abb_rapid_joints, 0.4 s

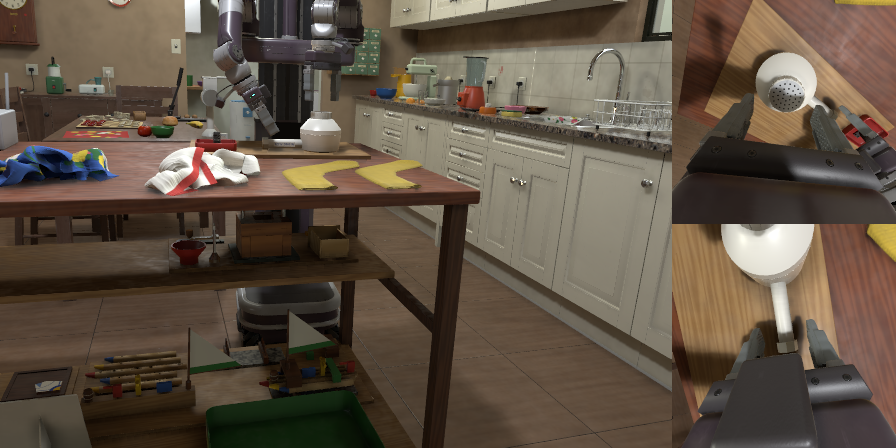R joints 6 68 24 51 44 49 -128, 556 -125 932, 0 53 -85, 100 -1 0, 61. L joints -19 58 12 64 0 46 -134, 553 17 1024, 1 0 -100, 44 -90 0, 80. Torso joints 879. Base. Camera 2162 -284 1091, -94 21 -26, 21 98 4
T_ROB_R: MoveAbsJ [6.1,68.2,24.3,50.6,43.5,49.5,-128.1], vmax, fine, tool0;
T_ROB_R: g_MoveTo 61.4;
T_ROB_L: MoveAbsJ [-19.4,58.0,11.5,63.7,-0.2,46.3,-134.1], vmax, fine, tool0;
T_ROB_L: g_MoveTo 80.1;
Set_torso [879.2];
Set_base [0.0,0.0,0.0];

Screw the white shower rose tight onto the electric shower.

T_ROB_R: MoveAbsJ [8.5,56.1,25.1,57.9,40.5,53.4,-126.2], vmax, fine, tool0;
T_ROB_L: MoveAbsJ [-19.3,40.4,17.3,81.4,-0.2,40.7,-134.1], vmax, fine, tool0;
Set_base [0.0,0.2,0.0];
